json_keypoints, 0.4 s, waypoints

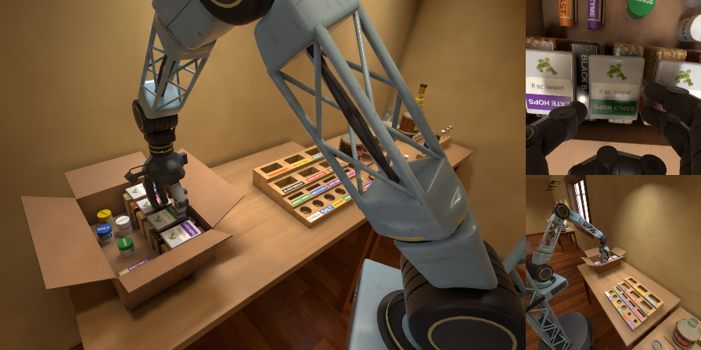R 706 -144 142, -1 0 -100, 92 -39 -1, 65, tips 0 -44 176, 30 44 178, 0 44 178, -30 -25 119. Base. Camera 231 338 667, 32 -78 -54, -91 -40 5
{"arm": {"points": [707.3, -143.4, 261.6, 666.9, -127.3, 141.9, 745.4, -160.3, 141.3], "thumb": [0.0, -44.0, 175.9], "index": [30.3, 44.4, 178.4], "middle": [0.0, 44.4, 178.2], "ring": [-30.3, -25.2, 119.3]}, "base": [0.0, 0.0, 0.000]}

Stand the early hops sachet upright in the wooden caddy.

{"arm": {"points": [709.0, -143.8, 245.8, 668.5, -127.7, 126.0, 747.6, -160.8, 125.5], "thumb": [0.0, -44.5, 175.9], "index": [30.3, 44.8, 178.4], "middle": [0.0, 44.8, 178.3], "ring": [-30.3, -25.2, 119.1]}}
